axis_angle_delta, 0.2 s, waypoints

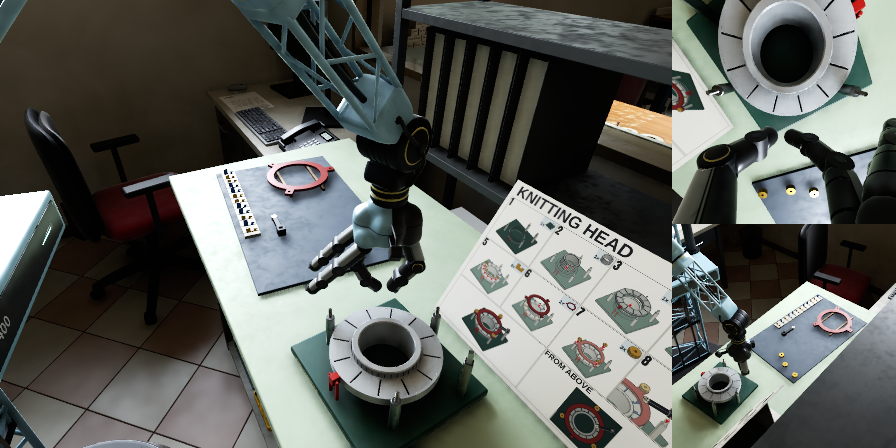R 715 2 114, 0 0 -100, -95 30 -1, 8, tips 0 -20 175, 30 124 157, 0 11 177, -30 124 158. Base. Camera 476 -516 632, 23 79 -57, 96 -28 0

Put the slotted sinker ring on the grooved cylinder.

gripper: 0.9; thumb: 0.0 0.3 0.0; index: 0.0 0.0 -0.1; middle: 0.0 0.1 0.0; ring: 0.0 0.0 0.0
base: 0.0 0.0 0.0
